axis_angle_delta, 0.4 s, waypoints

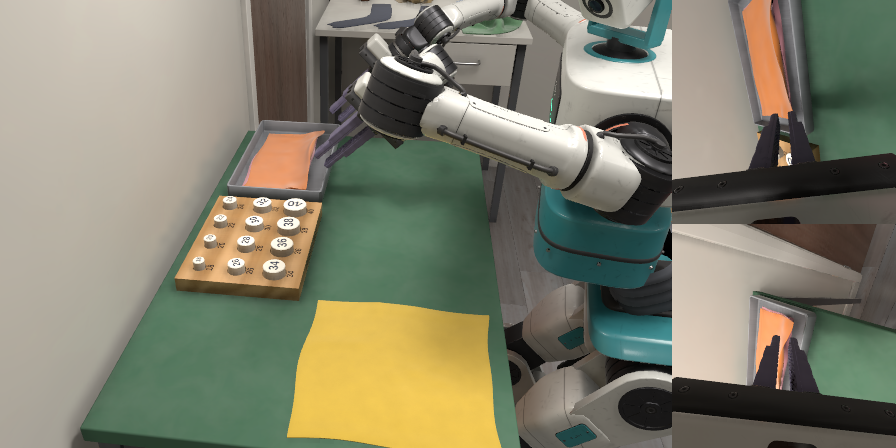R 562 -183 929, 68 21 -70, -70 -12 -71, 14. L 525 22 930, 70 5 -71, -70 -12 -70, 14. Base. Camera 200 1015 1468, 25 -80 -55, -95 -30 0

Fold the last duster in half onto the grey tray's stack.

right position: -0.1 0.1 0.3; rotation: 0.17 0.97 0.15 0.1
left position: -0.1 -0.1 0.2; rotation: 0.24 -0.96 -0.13 0.1
base: 0.0 0.0 0.0
